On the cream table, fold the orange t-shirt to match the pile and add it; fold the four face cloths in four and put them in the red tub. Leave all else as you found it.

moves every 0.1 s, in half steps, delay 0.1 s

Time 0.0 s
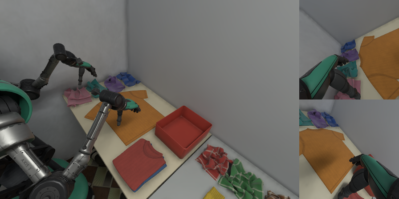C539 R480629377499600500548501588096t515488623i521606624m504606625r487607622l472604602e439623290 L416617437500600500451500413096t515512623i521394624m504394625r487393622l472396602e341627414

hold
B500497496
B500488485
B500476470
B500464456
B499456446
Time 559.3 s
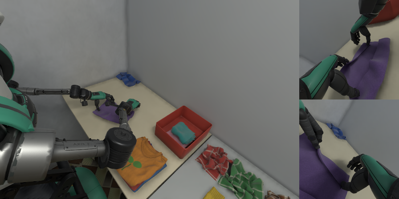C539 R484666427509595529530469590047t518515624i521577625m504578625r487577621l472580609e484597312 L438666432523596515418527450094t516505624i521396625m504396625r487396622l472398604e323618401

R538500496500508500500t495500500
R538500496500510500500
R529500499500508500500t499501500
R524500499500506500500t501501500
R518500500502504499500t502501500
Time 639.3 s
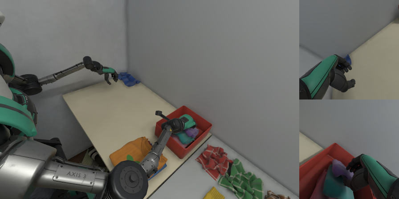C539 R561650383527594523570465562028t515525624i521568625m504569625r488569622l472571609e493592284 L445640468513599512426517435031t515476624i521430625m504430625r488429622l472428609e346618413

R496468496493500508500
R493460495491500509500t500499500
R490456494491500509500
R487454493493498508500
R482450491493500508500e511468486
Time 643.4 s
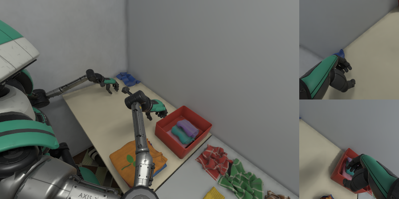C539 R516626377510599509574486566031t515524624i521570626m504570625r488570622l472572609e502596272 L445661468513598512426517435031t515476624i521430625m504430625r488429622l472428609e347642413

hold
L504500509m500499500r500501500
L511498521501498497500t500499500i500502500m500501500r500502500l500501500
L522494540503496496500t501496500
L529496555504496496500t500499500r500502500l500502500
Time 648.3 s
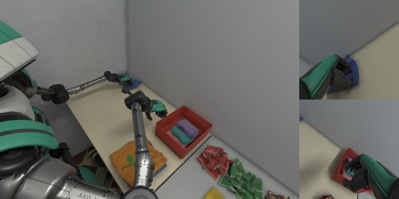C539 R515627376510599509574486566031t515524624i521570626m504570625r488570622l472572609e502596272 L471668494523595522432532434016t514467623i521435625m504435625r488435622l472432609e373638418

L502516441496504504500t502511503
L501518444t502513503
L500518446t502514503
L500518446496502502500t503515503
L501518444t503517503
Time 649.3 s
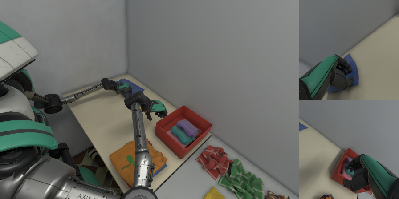C539 R515627376510599509574486566031t515524624i521570626m504570625r488570622l472572609e502596272 L472668467522596520429529436017t514468623i521435625m504435625r488435622l472432609e368647407

L502520441496500502500t505520503
L502522441496502504500t505520503
L502520441t505521503
L502520441
L503520443t505521503
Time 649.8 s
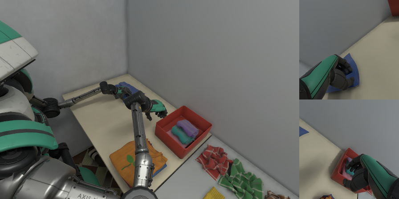C539 R515627376510599509574486566031t515524624i521570626m504570625r488570622l472572609e502596272 L472668453521596519428528436020t515470624i521435625m504435625r488435622l472432609e367650401

L503522443496502502500
L503520443
L502522441497502504500
L504520440
L505520435499502503500
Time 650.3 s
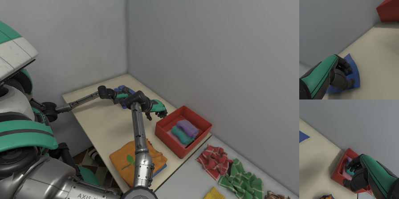C539 R515627376510599509574486566031t515524624i521570626m504570625r488570622l472572609e502596272 L473668440520596518427527437023t514473625i521435625m504435625r488435622l472432609e366652395

L505520433498504501500t506516501
L505520433
L505520430496504502500t506515501
L506518432t506514502
L506518432499502503500t506513502
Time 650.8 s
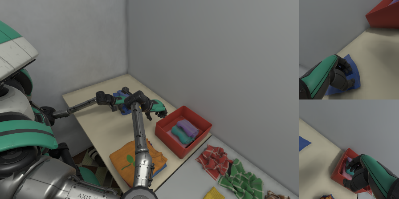C539 R515627376510599509574486566031t515524624i521570626m504570625r488570622l472572609e502596272 L474667424521597516425526439024t515474625i521435625m504435625r488435622l472432609e366655387

L505518435499502503500t506512502
L505518437499504503500t506512501
L505516444
L505516448t505511501
L504514453500502500500
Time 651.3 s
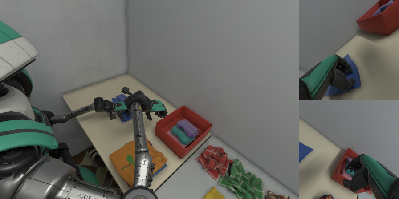C539 R515627376510599509574486566031t515524624i521570626m504570625r488570622l472572609e502596272 L476667410520597516424525440023t516473625i521435625m504435625r488435622l472432609e367656381

L503514461t504510501
L501512470498502501500t503510501
L501512479t503509501
L500510487
Lt502508502
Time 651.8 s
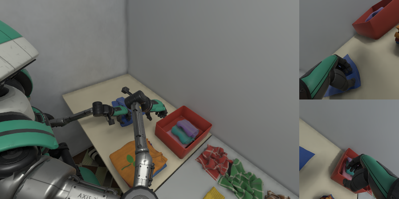C539 R515627376510599509574486566031t515524624i521570626m504570625r488570622l472572609e502596272 L476667402520597515423525441023t517474624i521435625m504435625r488435622l472432609e367656378

Lt502507502
hold
Lt501506501
hold
R500502500 L500506500t501506501e496496491
R500504500e496492497 L500498500e496488482
Re494484496 L500488500502500499500t501505501e497478477
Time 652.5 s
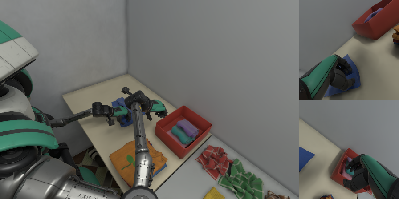C539 R515627376510599509574486566031t515524624i521570626m504570625r488570622l472572609e501595272 L476667401520597514423524441023t516473625i521435625m504435625r488435622l472432609e367655376

Re491478496 L498476501t500504500e496470475
Re491474496 L498466501t499501500e497462477
R500502500e488470495 L500460500t499496499e500456478
Re488468495 L500460500t499494499e501454479
Re489468496 L498458501t499495499e501452479
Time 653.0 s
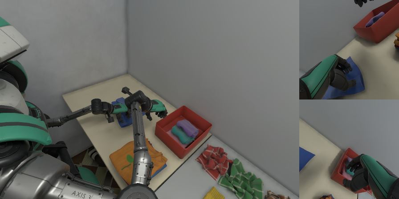C539 R516627376510599509574487566031t515524624i521570626m504570625r488570622l472572609e499589271 L477660402520597515423525441025t516475625i521435625m504435625r488435622l472432609e367646371

Re489468496 L500460500e500454482
R500500500e489470496 L500462500e500456482
Re490474498 L500468500e501460484
Re493478499 L499470498e501466484
R500500500e495482498 L498478501e501474484
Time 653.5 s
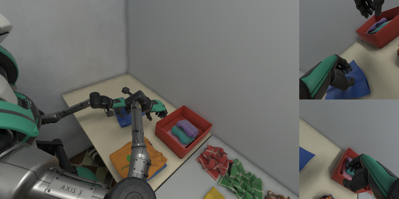C539 R516627376510599509574487566031t515524624i521570626m504570625r488570622l472572609e497581270 L477650402520597515423525441022t515472624i521435625m504435625r488435622l472432609e368635366

R497498499e497488499 L498486501e503482483
L500496500498500501500e504490487
R500498500
hold
hold
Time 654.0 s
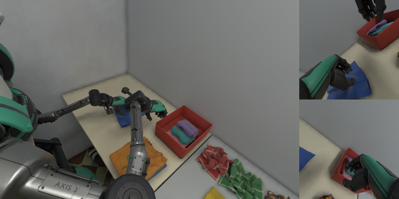C539 R515627376510599509574487566031t515524624i521570626m504570625r488570622l472572609e496580270 L476648401520597515423524441022t515472624i521435625m504435625r488435622l472432609e368633364

R500498500
hold
Lt500501500i500497500
Lt499514502i500484501m500490501r500497501
Lt497535499i500464497m499468499r499485501l499490500
Lt500553488i500449488m500449491r499457495l496469495
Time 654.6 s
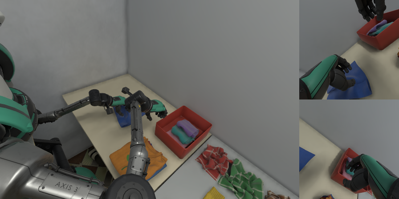C539 R516627376510599509574486565031t515524624i521570626m504570625r488570622l472572609e496580270 L476648402520597515423525441050t514486626i521419626m504423626r488430623l472431610e368633364

Lt501550481i500456484m500448484r500448488l495454484
Lt501529485m501468486r501456484l498457477
Lt501513491i500487492r501476488l501477484
Li500493495m500494495l503491491
Lt501503497r500494496l501494493
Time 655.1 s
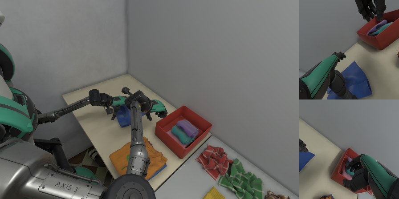C539 R516627376510599509574486565031t515524624i521570626m504570625r488570622l472572609e496580270 L476648402520597515423525441096t515535609i521372609m504373610r488373607l469380589e368633364

Lt500502498
L499498503t500500499i500501500m500500501r500499499l500498497
L496498509i500501501m500501501e498502514
R498500501 L493498517499500503500t500497502i500501501m500501501r500503503l501503503e495502531
R496500502 L489498528497500504500t500497502i500501501e491502549
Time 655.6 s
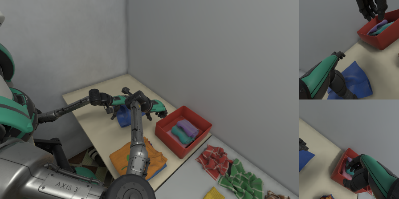C539 R516627376510599509574486565031t515524624i521570626m504570625r488570622l472572609e496580270 L476648403519597514423524441096t515535607i521371608m504371609r488371606l470376585e368633367

L486496538497500504500t500499501i500501501m500502501r500501501l500499500e490498561
R496502502 L481496547496500504500t500497503i500505504m500505504r500505504l501501502e486496567
R495502503 L478494551496500506500t500492507i500509508m500510508r500506504l502506506e487492569
R493504504 L478494554496500506500t500495505i500501500m500499500r500505504l502505506e486490570
R493502504502500499500 L477496556496500506500t500495503i500502501m500501500r500504503l501505505e486486570
